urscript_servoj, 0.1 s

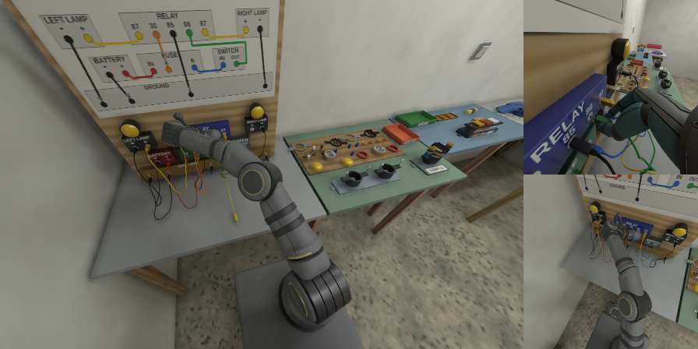R joints -11 57 49 48 89 -91 -31, 648 174 219, 65 1 -76, 1 -100 0, 2, tips 14 29 104, 13 49 106, 6 37 55. Torso joints 518. Base. Head -15 48. Camera 16 139 669, 65 -17 -74, -26 -97 0
servoj([-0.1952, 0.9916, 0.8490, 0.8451, 1.5512, -1.5921, -0.5336])
rq_move(249)
set_thumb([0.014, 0.029, 0.104])
set_index([0.013, 0.049, 0.106])
set_middle([0.006, 0.037, 0.055])
set_torso([0.518])
set_base([0.000, 0.000, 0.0000])
set_head([-0.2601, 0.8390])

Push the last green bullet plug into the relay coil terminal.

servoj([-0.2096, 1.0096, 0.8433, 0.8051, 1.5446, -1.5895, -0.5530])
rq_move(255)
set_thumb([0.014, 0.035, 0.102])
set_index([0.014, 0.042, 0.103])
set_head([-0.2591, 0.8386])
